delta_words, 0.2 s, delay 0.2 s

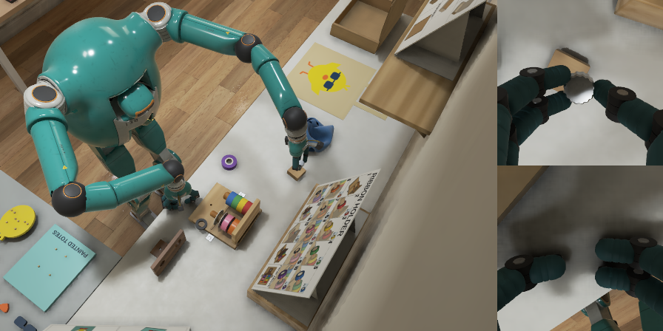R -210 1298 608, 0 100 0, -96 0 -29, 20, tips 0 -19 130, 12 19 130, -12 18 130. L 205 1187 719, 20 98 -6, -33 1 -94, 15, tips 0 18 145, 12 -15 145, -12 -14 145. Base. Camera 1298, 2 86 51, 100 -2 0

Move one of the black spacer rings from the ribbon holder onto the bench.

R right 1 up 20 near 1 cw 7 open 23t500486501i500514501m500514501 L right 0 close 15t500487495i500510496m500509497 B500500500
